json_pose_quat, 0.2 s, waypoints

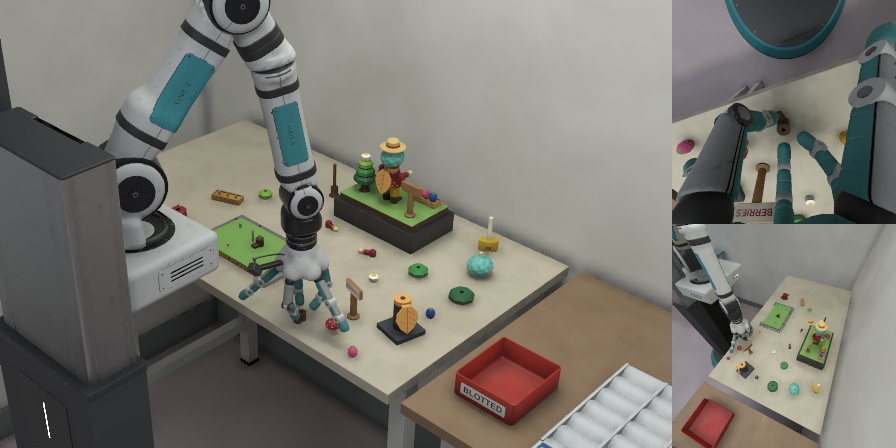R 343 -136 30, 0 0 -100, 96 27 0, 34, tips 0 -25 146, 112 -37 130, 15 20 147, -15 21 147, -112 -37 130. Base. Camera -803 -1253 1176, 64 57 -51, 67 -74 2
{"arm": {"position": [0.343, -0.136, 0.030], "rotation": [0.000, 0.604, 0.797, 0.002], "gripper": 0.034, "thumb": [0.000, -0.025, 0.146], "index": [0.112, -0.037, 0.130], "middle": [0.015, 0.020, 0.147], "ring": [-0.015, 0.021, 0.147], "little": [-0.112, -0.037, 0.130]}, "base": [0.000, 0.000, 0.000]}

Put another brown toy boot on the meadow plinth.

{"arm": {"position": [0.343, -0.137, 0.025], "rotation": [0.001, 0.604, 0.797, 0.002], "gripper": 0.013, "thumb": [0.000, -0.014, 0.146], "index": [0.113, -0.037, 0.129], "middle": [0.008, 0.010, 0.147], "ring": [-0.008, 0.011, 0.147], "little": [-0.113, -0.037, 0.129]}}
